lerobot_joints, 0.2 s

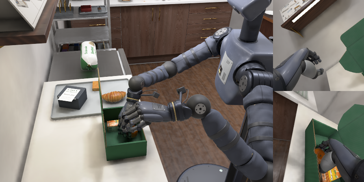R joints 57 0 -60 73 57 -68 -14, 542 151 29, 0 0 -100, 31 95 0, 54, tips 14 12 125, 21 81 125, 4 81 126, -13 75 122, -27 90 109. L joints 7 60 23 125 44 -61 26, 534 427 298, 64 4 -77, -76 -6 -64, 22, tips 15 -28 125, 21 -65 125, 4 -65 125, -12 -66 122, -28 -68 109. Torso joints 736. Base. Camera 498 1046 833, 2 -84 -54, -100 -3 1
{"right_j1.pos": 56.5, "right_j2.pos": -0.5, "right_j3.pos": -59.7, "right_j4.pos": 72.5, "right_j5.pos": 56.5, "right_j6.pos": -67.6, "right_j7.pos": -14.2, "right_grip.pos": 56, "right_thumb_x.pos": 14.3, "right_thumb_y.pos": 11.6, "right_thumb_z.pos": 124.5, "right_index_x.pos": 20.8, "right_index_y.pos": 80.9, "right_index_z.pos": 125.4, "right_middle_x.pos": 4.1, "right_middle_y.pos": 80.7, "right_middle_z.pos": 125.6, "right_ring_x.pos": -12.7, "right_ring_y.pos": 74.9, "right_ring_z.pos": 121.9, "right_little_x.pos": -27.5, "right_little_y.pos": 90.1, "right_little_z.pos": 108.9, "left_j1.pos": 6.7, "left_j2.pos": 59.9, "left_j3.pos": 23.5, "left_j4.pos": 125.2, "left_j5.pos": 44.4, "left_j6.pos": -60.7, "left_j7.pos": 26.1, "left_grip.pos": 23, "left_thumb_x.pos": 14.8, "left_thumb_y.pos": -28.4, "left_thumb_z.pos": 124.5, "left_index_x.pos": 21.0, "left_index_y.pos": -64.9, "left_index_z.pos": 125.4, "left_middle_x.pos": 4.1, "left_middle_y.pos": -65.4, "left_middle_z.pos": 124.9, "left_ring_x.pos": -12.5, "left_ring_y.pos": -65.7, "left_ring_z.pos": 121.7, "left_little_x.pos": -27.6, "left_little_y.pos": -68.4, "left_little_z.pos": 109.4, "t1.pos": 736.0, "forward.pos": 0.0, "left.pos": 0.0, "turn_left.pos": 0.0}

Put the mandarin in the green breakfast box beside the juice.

{"right_j1.pos": 56.5, "right_j2.pos": -0.4, "right_j3.pos": -59.7, "right_j4.pos": 72.7, "right_j5.pos": 56.5, "right_j6.pos": -67.7, "right_j7.pos": -14.1, "right_grip.pos": 61, "right_thumb_x.pos": 14.3, "right_thumb_y.pos": 9.0, "right_thumb_z.pos": 124.5, "right_index_x.pos": 20.8, "right_index_y.pos": 83.5, "right_index_z.pos": 125.4, "right_middle_x.pos": 4.1, "right_middle_y.pos": 83.2, "right_middle_z.pos": 125.6, "right_ring_x.pos": -12.7, "right_ring_y.pos": 78.4, "right_ring_z.pos": 122.0, "right_little_x.pos": -27.5, "right_little_y.pos": 93.1, "right_little_z.pos": 107.9, "left_j1.pos": 6.6, "left_j2.pos": 59.9, "left_j3.pos": 23.5, "left_j4.pos": 125.2, "left_j5.pos": 44.4, "left_j6.pos": -60.7, "left_j7.pos": 26.1, "left_grip.pos": 22, "left_thumb_x.pos": 14.8, "left_thumb_y.pos": -28.6, "left_thumb_z.pos": 123.9, "left_index_x.pos": 20.9, "left_index_y.pos": -65.1, "left_index_z.pos": 125.4, "left_middle_x.pos": 4.1, "left_middle_y.pos": -65.6, "left_middle_z.pos": 125.0, "left_ring_x.pos": -12.5, "left_ring_y.pos": -65.7, "left_ring_z.pos": 121.7, "left_little_x.pos": -27.5, "left_little_y.pos": -68.3, "left_little_z.pos": 109.4, "t1.pos": 736.0, "forward.pos": 0.0, "left.pos": 0.0, "turn_left.pos": 0.0}
